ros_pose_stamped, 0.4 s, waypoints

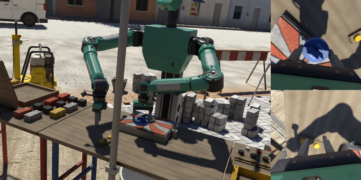R 687 -148 107, 0 0 -100, -93 -36 0, 42. L 527 48 106, 2 0 -100, 56 -83 1, 79. Base. Camera 1891 610 748, -87 -39 -30, -44 89 9
right_pose: {position: {x: 0.6865, y: -0.1481, z: 0.1067}, orientation: {x: 0.826, y: -0.564, z: 0.000, w: 0.001}}
right_gripper: {position: 0.0420}
left_pose: {position: {x: 0.5274, y: 0.0484, z: 0.1056}, orientation: {x: 0.956, y: 0.293, z: 0.011, w: 0.001}}
left_gripper: {position: 0.0789}
base: {forward: 0.0000, left: 0.0000, turn_left: 0.000}

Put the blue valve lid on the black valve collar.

right_pose: {position: {x: 0.7335, y: -0.0886, z: 0.0754}, orientation: {x: 0.823, y: -0.568, z: 0.003, w: 0.000}}
left_pose: {position: {x: 0.4124, y: 0.0282, z: 0.1041}, orientation: {x: 0.944, y: 0.331, z: 0.003, w: 0.001}}
left_gripper: {position: 0.0691}
base: {forward: 0.0001, left: 0.0000, turn_left: -0.001}
